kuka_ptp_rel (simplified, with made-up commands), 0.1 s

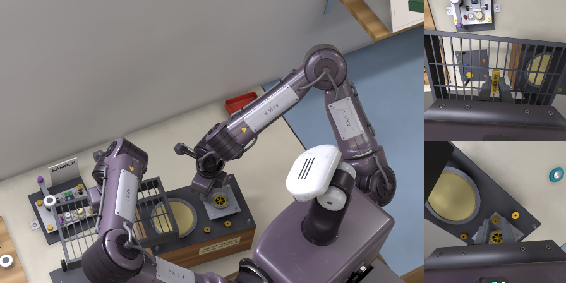R joints 136 9 -129 114 -45 30 -10, 405 -28 178, 0 0 -100, 36 -93 0, 21. L joints 138 36 -134 105 -69 33 -54, 485 216 245, 0 0 -100, -41 -91 0, 14. Torso joints 818. Base. Camera -234 713 1802, 38 -44 -82, -69 -72 7

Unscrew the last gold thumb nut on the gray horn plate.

R: PTP_REL {A1 -0.54, A2 -1.62, A3 -0.75, A4 -3.09, A5 0.46, A6 1.29, A7 -1.01}
L: PTP_REL {A1 -0.02, A2 -0.03, A3 -0.06, A4 -0.17, A5 -0.01, A6 0.08, A7 -0.15}
L: GRIP(0.0)
